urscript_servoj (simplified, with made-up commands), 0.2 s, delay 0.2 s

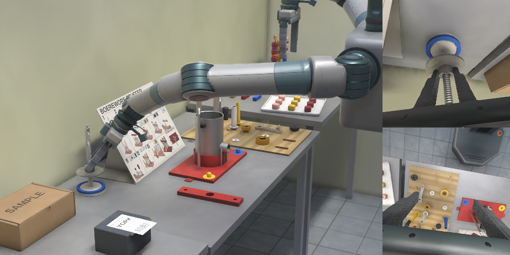R joints 125 61 -97 128 -62 99 -113, 423 -307 385, 0 0 -100, 0 100 0, 128. L joints 91 27 -122 60 -115 48 -100, 893 370 85, 55 28 -79, -46 89 0, 33. Torso joints 703. Camera -261 1982 884, 41 -85 -32, -90 -43 0
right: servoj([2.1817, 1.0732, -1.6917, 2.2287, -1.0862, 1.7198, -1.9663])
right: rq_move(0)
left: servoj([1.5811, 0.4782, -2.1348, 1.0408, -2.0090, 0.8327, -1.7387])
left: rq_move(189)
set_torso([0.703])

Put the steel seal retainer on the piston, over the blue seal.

right: servoj([2.1821, 1.0737, -1.6915, 2.2297, -1.0860, 1.7198, -1.9659])
left: servoj([1.5026, 0.4478, -2.1373, 0.9688, -2.0432, 0.7780, -1.7146])
left: rq_move(209)
